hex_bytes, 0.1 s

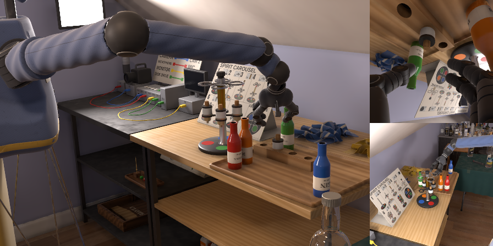R 288 501 1760, 7 74 66, -99 -1 12, 55, tips 0 -40 177, 15 38 178, -15 38 178. Base. Camera 663, -2 27 96, 100 6 0

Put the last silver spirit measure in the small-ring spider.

8CD7CE8757CF7DD7CFA1F800800800800800800800800800800800800
